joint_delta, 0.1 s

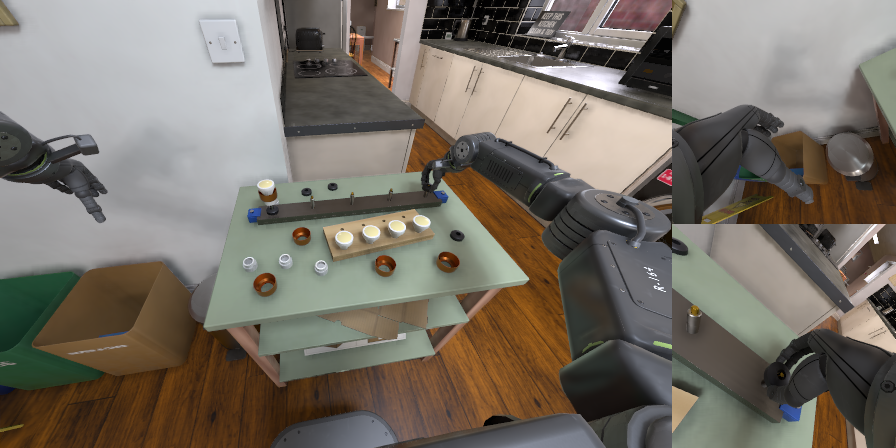R joints 85 48 -87 53 85 -50 7, 689 -403 67, 1 3 -100, 100 0 1, 29, tips 13 18 104, 20 59 106, 5 59 105, -9 35 47, -18 35 43. L joints 142 66 -132 106 77 -75 66, 527 380 222, 0 0 -100, -88 -48 0, 81, tips 13 10 103, 18 -89 104, 3 -90 105, -11 -90 102, -24 -88 86. Torso joints 597. Base. Head -9 44. Camera 134 -12 491, 70 -11 -70, -15 -99 0

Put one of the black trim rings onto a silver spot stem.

R491499500498499509500485t501512497i499494499m500494499r500500500l501499501 B500500500 E499500
